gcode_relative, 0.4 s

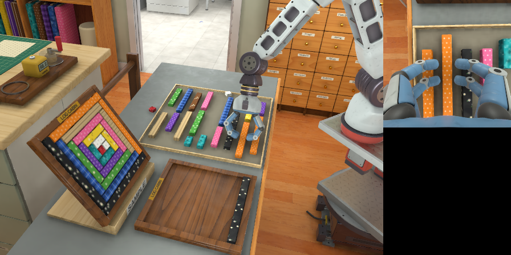R 801 -119 30, 30 31 -90, 71 -70 0, 28, tips 18 -22 131, 18 22 131, -18 21 131, -18 -22 131. Base. Camera 1444 629 758, -42 -70 -58, -87 50 2

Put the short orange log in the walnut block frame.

G91 G1 X0.1 Y0.1 Z-5.2 A0.0 B0.0 C0.0 S16.0
M100 (thumb) 0.0 4.2 0.1
M100 (index) 0.0 -6.1 0.2
M100 (middle) 0.0 -6.1 0.0
M100 (ring) 0.0 6.1 0.0
